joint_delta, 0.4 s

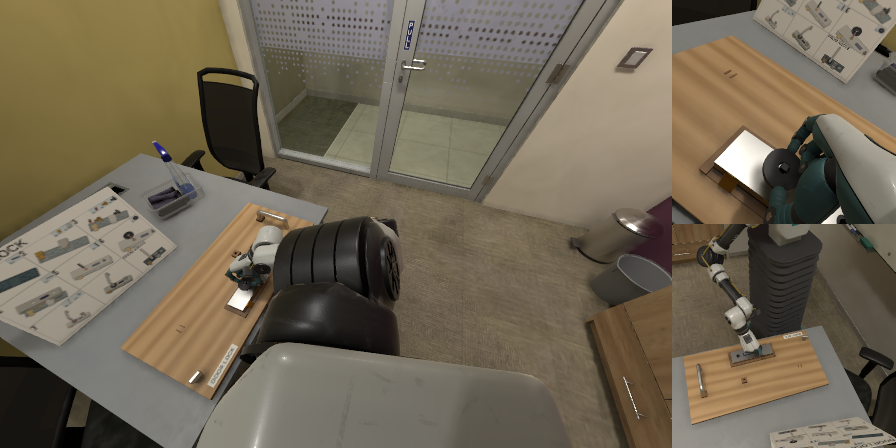R joints -24 41 104 45 -39 15, 338 -375 64, 0 27 -96, 100 -7 -3, 27, tips 16 18 107, 16 75 107, 7 45 62, -10 43 56, -22 42 50. Torso joints 448. Base. Head -83 51. Camera -2 -81 796, 8 -63 -78, -99 -12 0

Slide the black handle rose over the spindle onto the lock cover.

R510482480504501475485t500506499i501493498m500499501r500499500l500500500
